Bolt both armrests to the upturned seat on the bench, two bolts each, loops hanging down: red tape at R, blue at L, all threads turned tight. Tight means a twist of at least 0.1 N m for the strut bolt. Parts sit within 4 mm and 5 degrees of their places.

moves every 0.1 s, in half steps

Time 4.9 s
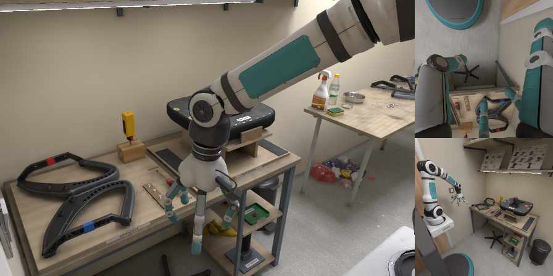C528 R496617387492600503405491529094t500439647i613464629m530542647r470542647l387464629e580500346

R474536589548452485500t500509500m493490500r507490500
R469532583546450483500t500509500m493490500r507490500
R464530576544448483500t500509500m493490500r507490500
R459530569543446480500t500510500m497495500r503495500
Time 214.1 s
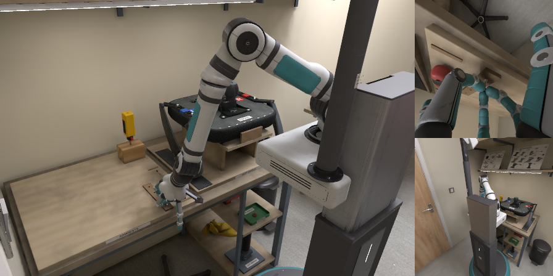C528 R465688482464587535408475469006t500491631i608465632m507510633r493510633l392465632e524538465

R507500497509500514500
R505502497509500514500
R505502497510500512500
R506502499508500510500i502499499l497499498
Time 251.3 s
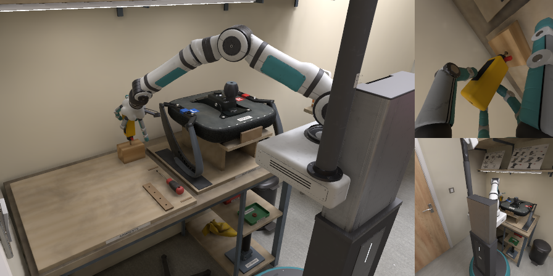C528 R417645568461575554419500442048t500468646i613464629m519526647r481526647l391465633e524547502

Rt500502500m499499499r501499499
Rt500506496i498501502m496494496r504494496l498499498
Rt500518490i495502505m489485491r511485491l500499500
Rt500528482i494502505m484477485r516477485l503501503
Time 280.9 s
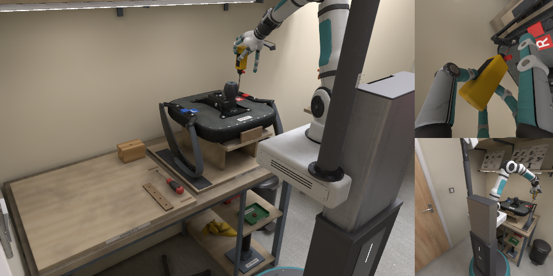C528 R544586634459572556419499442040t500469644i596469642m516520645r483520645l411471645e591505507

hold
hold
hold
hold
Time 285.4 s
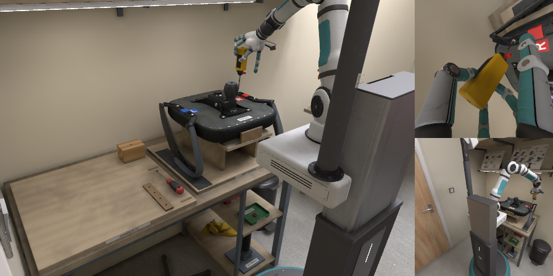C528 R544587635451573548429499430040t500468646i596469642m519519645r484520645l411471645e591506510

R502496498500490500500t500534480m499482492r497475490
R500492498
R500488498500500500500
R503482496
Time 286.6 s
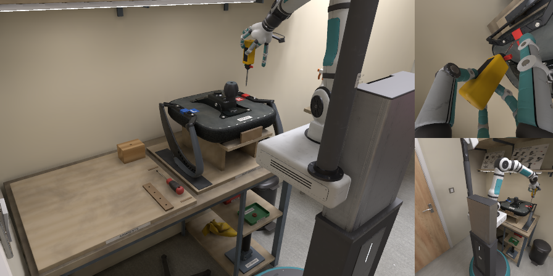C528 R552576619461573556419501441040t500469645i596469642m517520646r483520646l411471645e595499489

R545514440
R531524459
R517524477
R508518489
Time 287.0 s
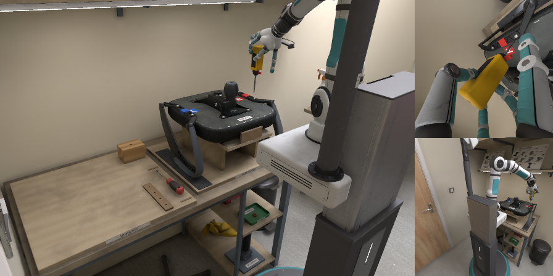C528 R558580610461573556419501441040t500469645i596469642m517520646r483520646l411471645e597498481

R503508496
R502502498r499475488
hold
hold
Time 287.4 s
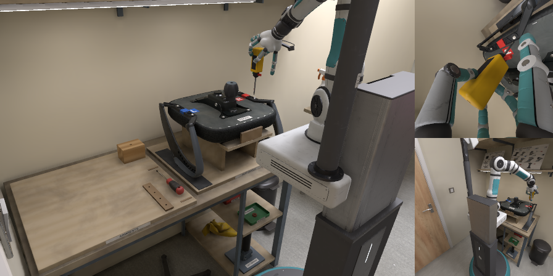C528 R559582609461574555419501441040t500469645i596469642m517520646r483520646l411471645e597498481

hold
R503498507
R504502511
R504506509
R504508503
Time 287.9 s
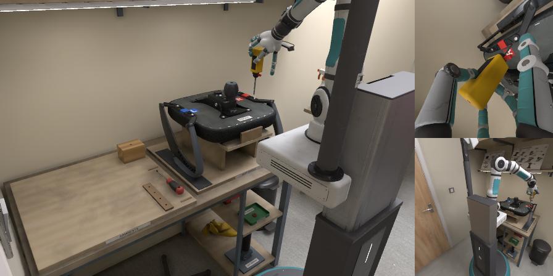C528 R559583611461574555419501441040t500469645i596469642m517520646r483520646l411471645e597498483

R502508498
R503508496
R503506496
R502508498
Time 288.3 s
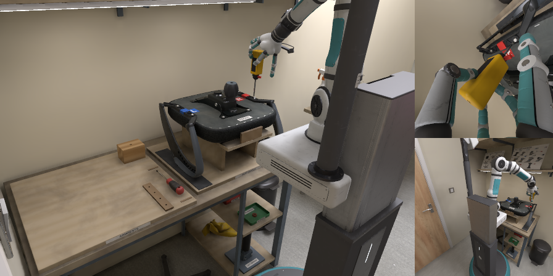C528 R559585611461574555419501441040t500469645i596469642m517520646r483520646l411471645e597499484

R502508498
R502512498
R500514498
R500516498
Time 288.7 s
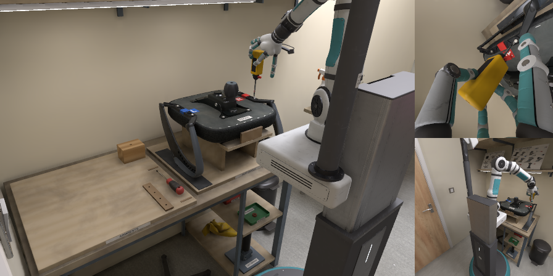C528 R559585611461573556419502442040t500469645i596469642m516520645r482520646l411471645e597499484

R498516498498500500500
hold
R498514498
hold
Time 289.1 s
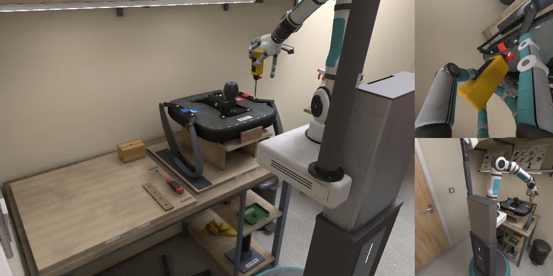C528 R559586611462573557419503442040t500469645i596469642m515521645r481520646l411471645e597499484

Rt500532481r503476488
hold
hold
hold
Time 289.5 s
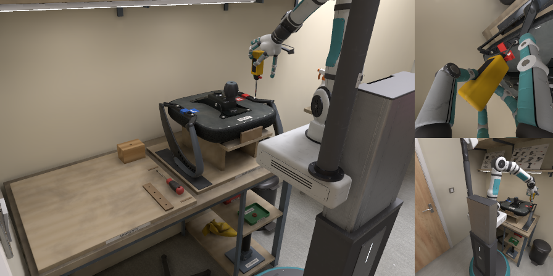C528 R559586611462573557419503442040t500469645i596469642m516521645r481520646l411471645e597499484

hold
hold
hold
hold
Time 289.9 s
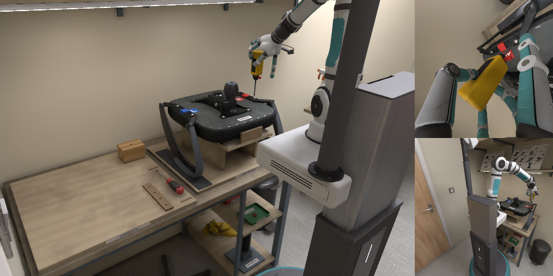C528 R559586611462573557419503442040t500469645i596469642m516521645r481520646l411471645e597499484

hold
hold
R498504498m503479492r503475487
R500498498
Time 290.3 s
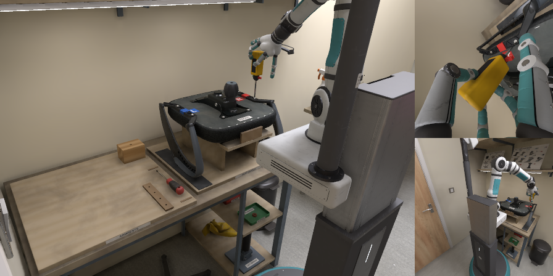C528 R559586611462573556419502442040t500469645i596469642m516521645r481520646l411471645e597499484

R500490500
R500482498
R499476496
R497478493
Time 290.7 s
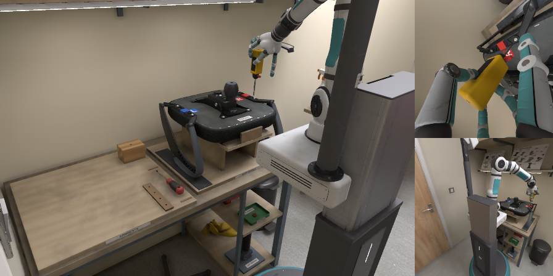C528 R559584611461574556419502442040t500469645i596469642m516521646r482520646l411471645e597499483

R499484494
Rt499532481r503476488
hold
hold
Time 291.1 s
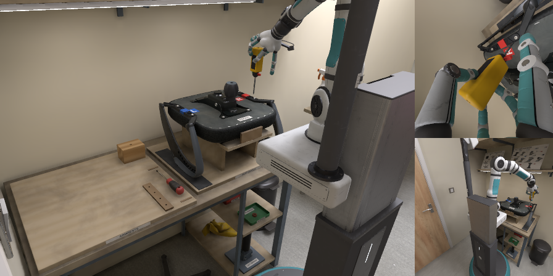C528 R558582610461574556419502442040t500469645i596469642m517521646r482521646l411471645e597498482

hold
hold
R506502499
R510506500
R510508500
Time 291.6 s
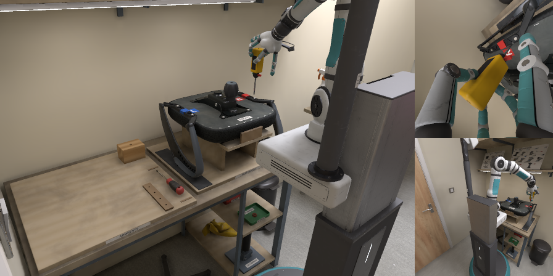C528 R559583611461574556419502442040t500469645i596469642m517521646r482521646l411471645e597498482

R504508499
R502508498
R502506498
R502506498
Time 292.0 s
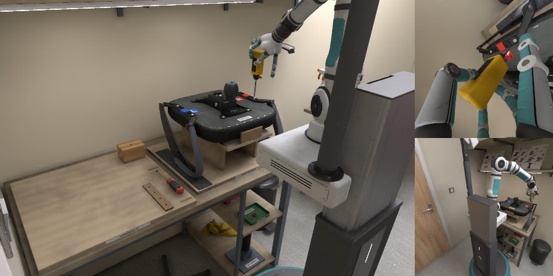C528 R560585611461574556419502441040t500469645i596469642m517521646r482521646l411471645e597499483

R502508498
R502510498
R502508498
R501510496t499531481r504476488
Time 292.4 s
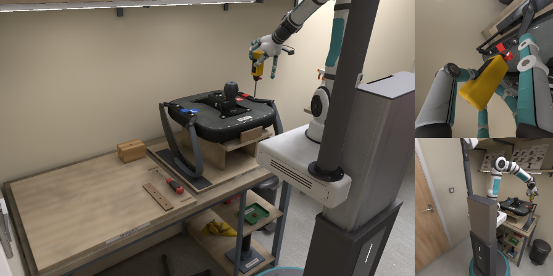C528 R560587611461573556419502442040t500469645i596469642m517521646r482521646l411471645e597499484

R500512498
R500512498
hold
hold
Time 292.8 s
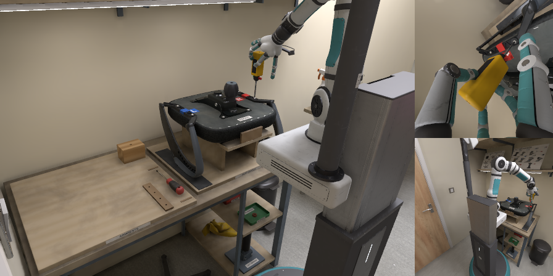C528 R560587611461573556419502442040t500469645i596469642m516521645r482521646l411471645e597499484

hold
hold
hold
hold
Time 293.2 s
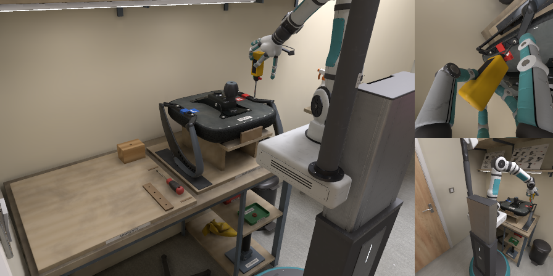C528 R560587611461573556419502442040t500469645i596469642m516521645r482521646l411471645e597499484

hold
hold
hold
hold
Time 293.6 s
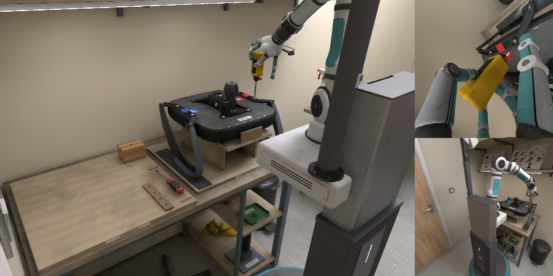C528 R560587611461573556419502442040t500469645i596469642m517521645r482521646l411471645e597499484

hold
hold
hold
R500510500t499531481m503478491r505476487
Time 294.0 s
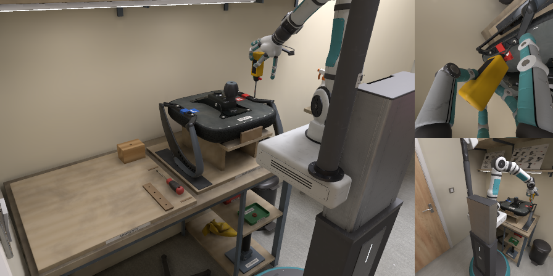C528 R560587611461573556419502442040t500469645i596469642m517521645r482521646l411471645e597499484

hold
R500510498
R500512498
hold
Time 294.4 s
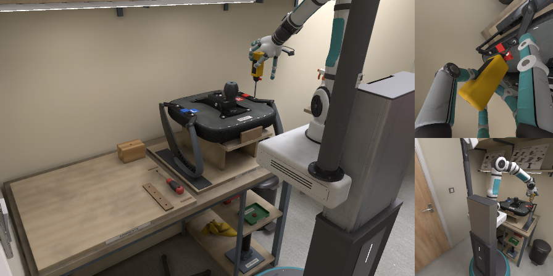C528 R560587611461573556419502442040t500469645i596469642m517520645r483521645l411471645e597499484

hold
hold
hold
R502512500
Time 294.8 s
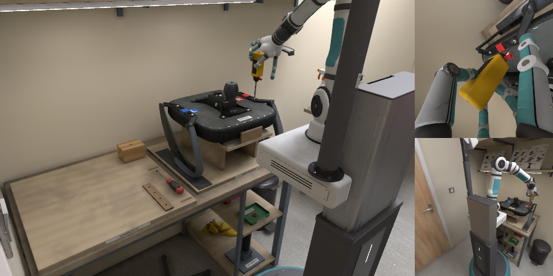C528 R560587610461573556419502441040t500468645i596469642m518519645r485521644l411471645e597499484

Rt499532481m501481493r502476489
R502514500
Rt499534480m498484494r498476491
hold
hold
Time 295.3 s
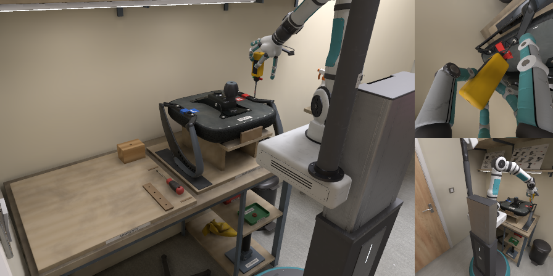C528 R559587610460573555420502440040t500467646i596469642m521517644r487521643l411471645e597499485

hold
Rt500534479m497485494r496476491
hold
R502516500
hold
Rm497486495r495475492
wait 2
R502510500498492500500
R504506503498478500500t500535478m496487495r494475491
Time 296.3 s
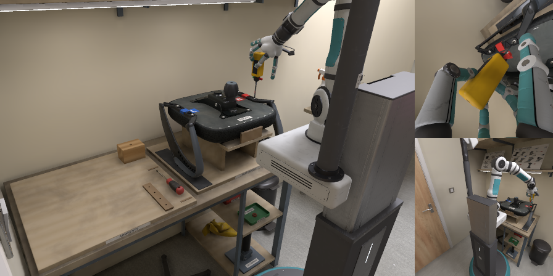C528 R560587610459573555421502439040t500467646i596469642m520518645r486520644l411471645e597499485

R504502503498476500500
R502500500498482500500m497484494r497475490
R500496498500490500500
R500492498t500532480m499481492r500474488
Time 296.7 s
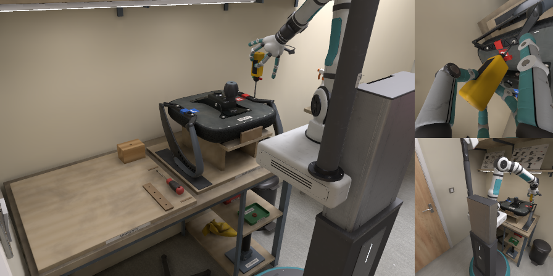C528 R560587611451574547432502426041t500470644i596469642m517522646r482521646l411471645e597499489

R502488498
R502482498500502500500
R500470498500508500500
R496466497500514500500
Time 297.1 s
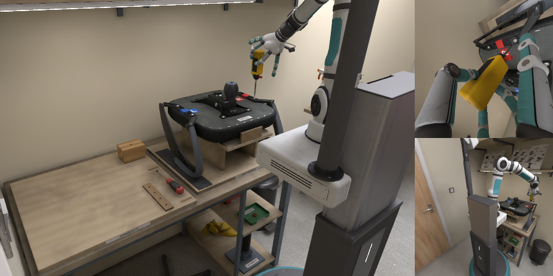C528 R560584611452574548431502428041t500470644i596469642m516522646r482521646l411471645e597499487

R483456505502520500500
R465446513502522500500
R437444528502518500500
R413450537500512500500
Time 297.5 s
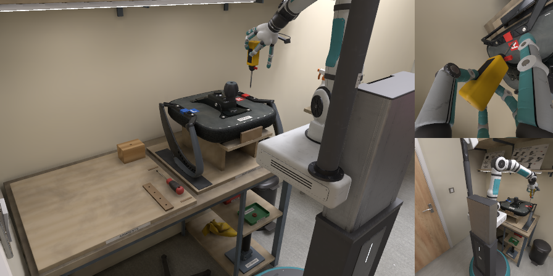C528 R552574614460573555421502439041t500470644i596469642m516522646r482521646l411471645e596499485

R395464524
R388474498
R388480469t500531481m500479491r502474488
R392486451
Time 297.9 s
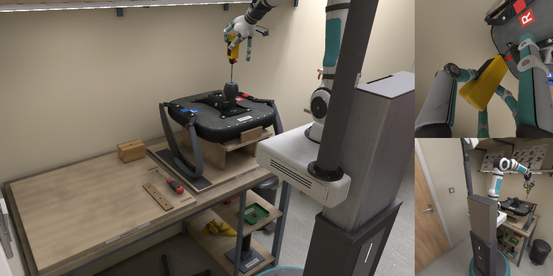C528 R528569615461574555420502441041t500470644i596469642m516522646r482521646l411471645e591500489

R396490440
R401494433
R404496429
R405498427
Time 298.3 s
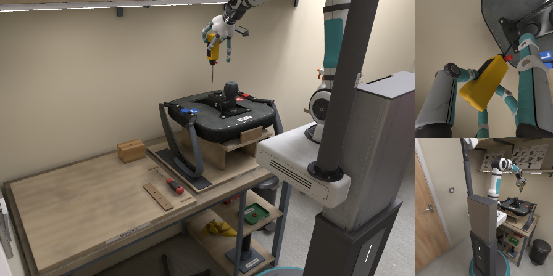C528 R508567604461574556420502441041t500470644i596469642m516522646r482521646l411471645e588500487

R407498426
R407498426
R409498426
R409498426
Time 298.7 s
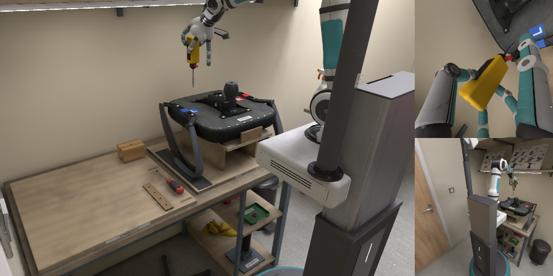C528 R483568586461573556420502441041t500470644i596469642m516522646r482521646l411471645e583500486

R409500424
R409502424r503474487
R409504424
R409506424
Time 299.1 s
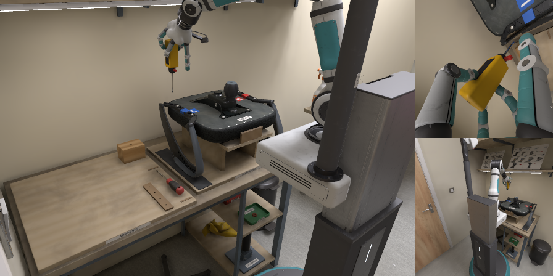C528 R462569570461574556419502441041t500470644i596469642m517522646r482521646l411471645e574502487

R408518430
R408532440
R412554460
R420572480
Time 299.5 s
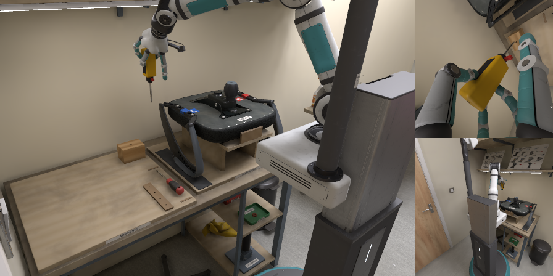C528 R444575558461574555419502441041t500470644i596469642m516522646r482521646l411471645e559508488

R431588500
R440594514
R447598522m500478490r504475487
R448600526
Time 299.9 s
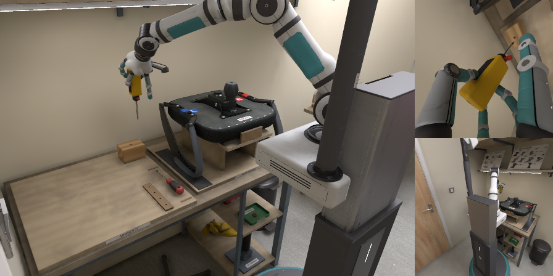C528 R426598560461574555420502441041t500470644i596469642m517522646r482521646l411471645e543520493

R450600533
R454598534
R470582527
R484564517
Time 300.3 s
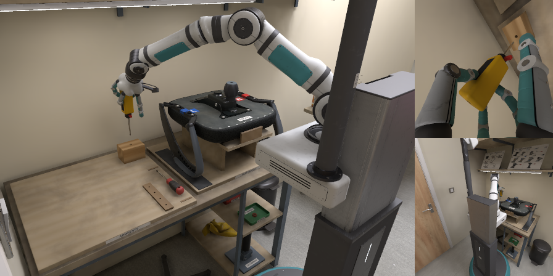C528 R416619566461574555420502441041t500470644i596469642m517522646r482521646l411471645e530535498

R496540509
R502524502
R504508501t499531482
hold
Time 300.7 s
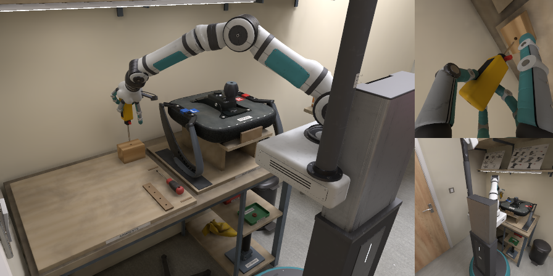C528 R415626567461574555420502440041t500470644i596469642m517522646r482521646l411471645e528539500

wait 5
R504494501
hold
hold
hold
R507500497
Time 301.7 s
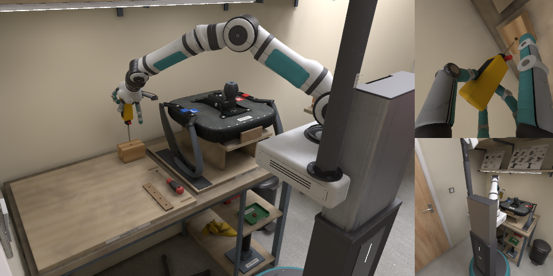C528 R415626567461574555420502440041t500470644i596469642m517522646r482521646l411471645e528539500

R509506498
R508510500
R506512499
R504518499
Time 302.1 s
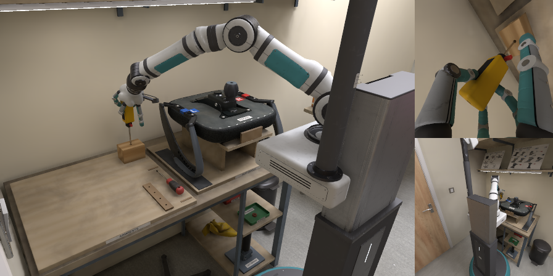C528 R416630567461574555420502440041t500470644i596469642m517522646r482521646l411471645e528540500

R502522498
R502530498
R504538499t499530482m499478489r505475487
R504542499
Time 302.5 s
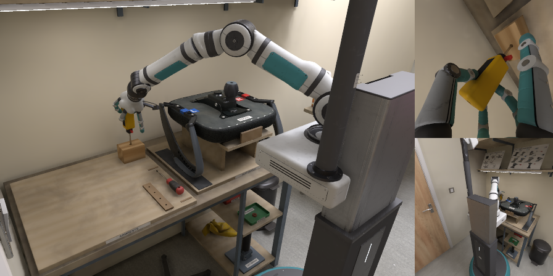C528 R416638567461574555420502440041t500470644i596469642m517521646r482521646l411471645e526543501

R504538501
R504530499
R504520499
R504512499
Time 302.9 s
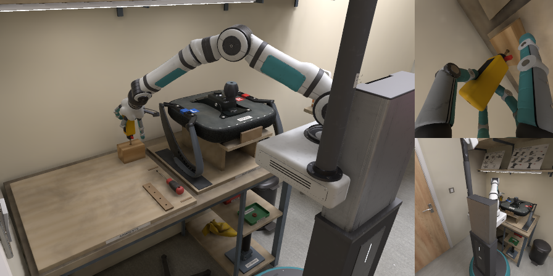C528 R416645567461574555420502440041t500470644i596469642m517521646r483521646l411471645e524547501

R504506499
hold
hold
hold
R502498500t500516493m497490496r505488495
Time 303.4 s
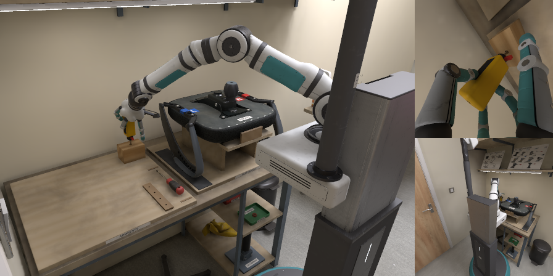C528 R416646567461573555420502440041t500470644i596469642m517521646r483521646l411471645e524548502

Rt500500499m500499500r500499500
Rt500499500m501500500r499500500
Rm501500500r499500500
R504496499t500501500m501501500r499500500
Rt500500499r499500500
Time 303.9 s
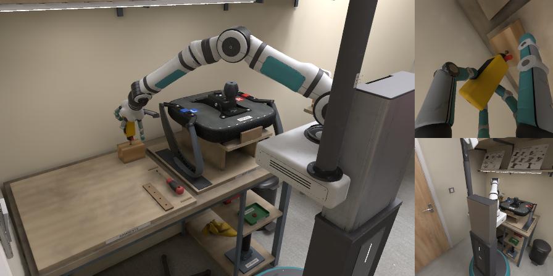C528 R416646567461573555420502440045t500467645i596469642m517523646r482523646l411471645e524548502

R507490495t500496500i501500499m504504500r496504500l498500499
R510484490t500489501i509497494m509511500r491511500l488496493
R516472481t500487502i510497493m508511500r491513500l487496492
R522462474t500492501i510496493m505508500r495509500l487496492
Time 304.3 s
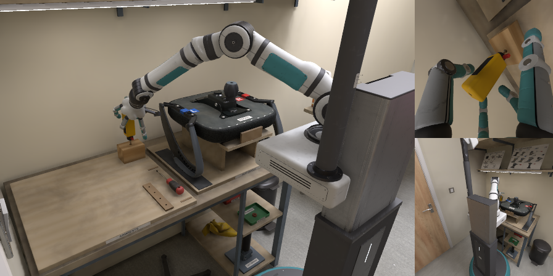C528 R418642565461573555420502440068t500456646i604467637m525533646r475533646l401468640e525544500

R527444467t500498501l488496491
R531432459t500502500i504498497l489496491
R533424458i505498495
R533426460i505498495
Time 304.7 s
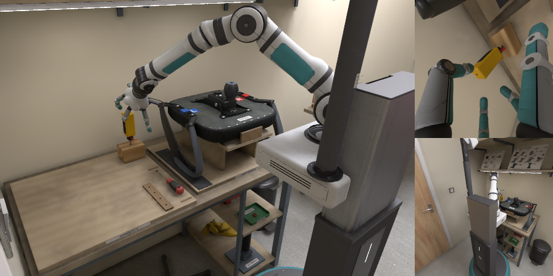C528 R424627556460573555420502440070t500457646i608465634m525534646r474535646l389464631e532532495

R528434465l497499498
R522444472
R518458481i503499498
R513468486
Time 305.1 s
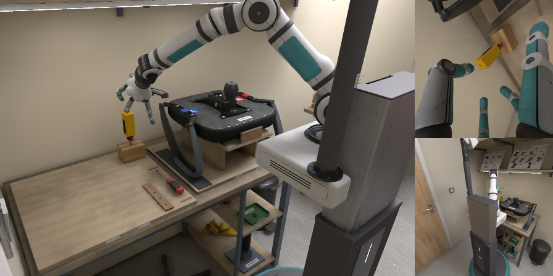C528 R428617551461573555420502440070t500457646i609464632m525534646r474535646l388463630e539523491

R508478489i504499496l499500499
R507484493
hold
hold
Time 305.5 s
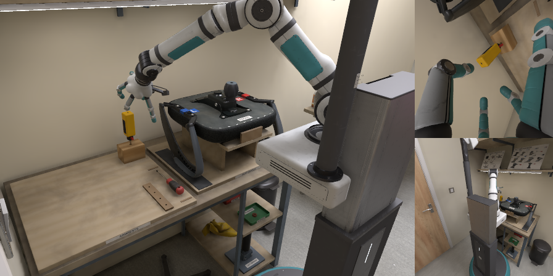C528 R429614549461573555420502440070t500457646i612463629m525534646r474535646l389464631e541521490

hold
R502496498
hold
hold
